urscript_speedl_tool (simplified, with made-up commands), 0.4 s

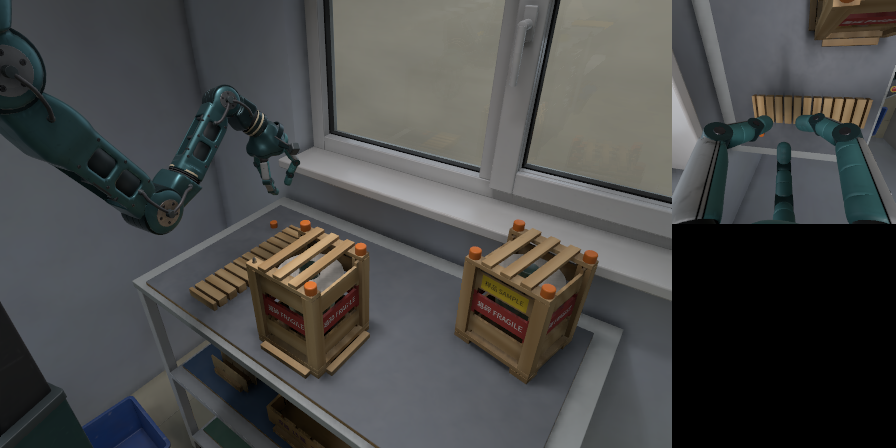R -162 494 982, 10 99 12, -93 13 -34, 33, tips 0 -24 152, 21 12 153, -22 12 153. Base. Camera 775, -2 53 85, 100 4 0

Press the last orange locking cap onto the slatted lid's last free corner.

speedl(in_tool([-0.253, -0.014, 0.082, 0.08, -0.08, -0.66]), a=5)
rq_move(199)
set_thumb([0.000, 0.000, 0.000])
set_index([0.000, 0.000, 0.000])
set_middle([0.000, 0.000, 0.000])
set_base([0.000, 0.000, 0.000])
